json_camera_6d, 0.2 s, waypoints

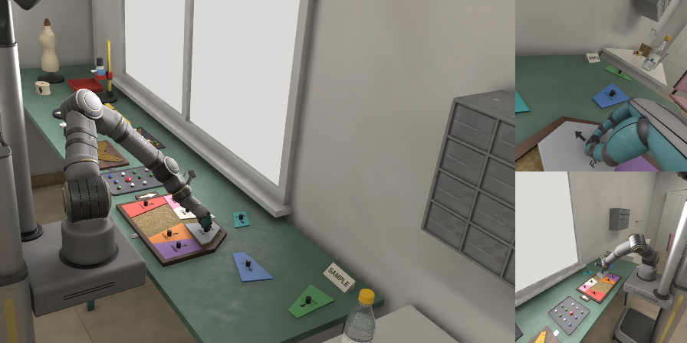R -160 170 1748, 18 77 61, 68 35 -64, 3, tips 13 28 104, 13 49 105, 6 37 53. Base. Camera 1739, 9 -89 -44
{"arm": {"position": [-0.160, 0.170, 1.748], "rotation": [0.708, -0.533, 0.463, 0.683, 0.348, -0.643], "gripper": 0.003, "thumb": [0.013, 0.028, 0.104], "index": [0.013, 0.049, 0.105], "middle": [0.006, 0.037, 0.053]}, "base": [0.000, 0.000, 0.000]}

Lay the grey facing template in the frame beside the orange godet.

{"arm": {"position": [-0.160, 0.172, 1.749], "rotation": [0.708, -0.533, 0.464, 0.684, 0.350, -0.641], "gripper": 0.000, "thumb": [0.014, 0.039, 0.101], "index": [0.015, 0.038, 0.101], "middle": [0.006, 0.037, 0.054]}, "base": [0.000, 0.000, 0.000]}
